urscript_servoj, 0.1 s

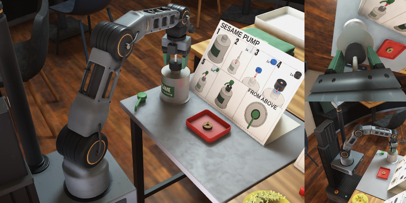R joints -23 26 78 0 76 170, 525 198 161, 1 0 -100, 55 -84 1, 60. Torso joints 343. Base. Camera -174 -798 885, 41 69 -60, 86 -52 -1
servoj([-0.4050, 0.4465, 1.3630, -0.0042, 1.3237, 2.9663])
rq_move(92)
set_torso([0.343])
set_base([0.000, 0.000, 0.0000])

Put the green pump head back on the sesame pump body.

servoj([-0.4062, 0.4336, 1.2972, -0.0042, 1.4022, 2.9672])
set_base([0.000, 0.000, -0.0001])
